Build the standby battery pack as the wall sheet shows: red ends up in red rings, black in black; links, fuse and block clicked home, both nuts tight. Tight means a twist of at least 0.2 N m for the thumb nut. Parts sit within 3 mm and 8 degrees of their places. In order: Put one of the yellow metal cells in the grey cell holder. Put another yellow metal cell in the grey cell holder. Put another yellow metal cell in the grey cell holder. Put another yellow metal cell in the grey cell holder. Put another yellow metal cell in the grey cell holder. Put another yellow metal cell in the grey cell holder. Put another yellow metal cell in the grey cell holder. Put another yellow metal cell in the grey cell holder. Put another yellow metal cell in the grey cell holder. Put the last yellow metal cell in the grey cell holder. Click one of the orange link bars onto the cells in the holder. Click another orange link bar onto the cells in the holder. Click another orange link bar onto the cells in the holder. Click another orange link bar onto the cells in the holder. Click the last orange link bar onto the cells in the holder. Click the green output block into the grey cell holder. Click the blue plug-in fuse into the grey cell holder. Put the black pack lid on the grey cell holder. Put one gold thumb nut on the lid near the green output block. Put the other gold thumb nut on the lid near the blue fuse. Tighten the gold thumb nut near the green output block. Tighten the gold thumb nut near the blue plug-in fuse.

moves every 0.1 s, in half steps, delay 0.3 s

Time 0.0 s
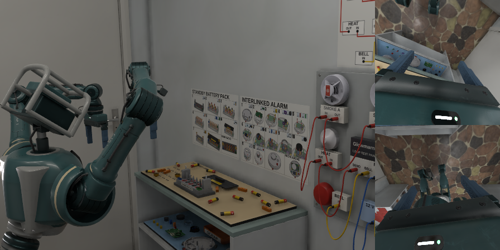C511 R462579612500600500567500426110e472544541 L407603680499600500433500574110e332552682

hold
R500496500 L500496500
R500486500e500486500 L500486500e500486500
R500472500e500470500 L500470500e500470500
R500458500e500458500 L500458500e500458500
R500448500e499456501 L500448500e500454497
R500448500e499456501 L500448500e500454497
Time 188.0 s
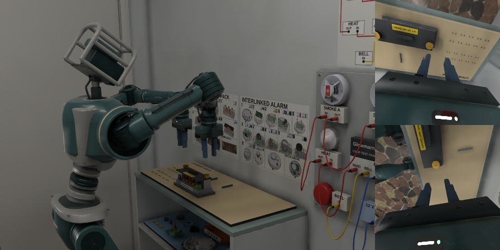C511 R521617679500600499582501557034e518539608 L490619729498600501453498588034e428563769

R511508483 L490506520e484500506
hold
R501504498 L499504502
hold
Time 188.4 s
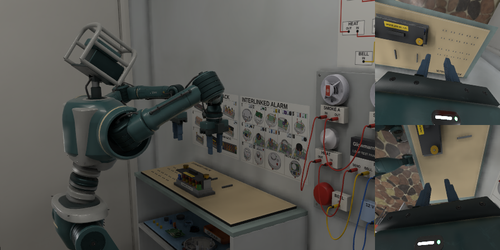C511 R525611669500600499582501557034e517537598 L485612738498600501453498588034e420561773

hold
hold
hold
hold
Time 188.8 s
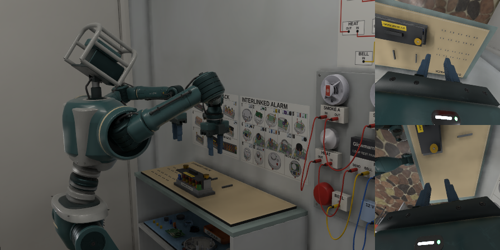C511 R526612669500600499582501557034e518538598 L485613739498600501453498588034e419561773

hold
hold
hold
hold
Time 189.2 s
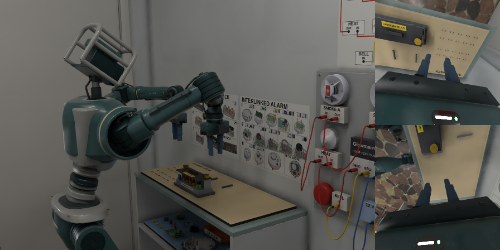C511 R526612669500600499582501557034e518538598 L485613739498600501453498588034e419561773

done
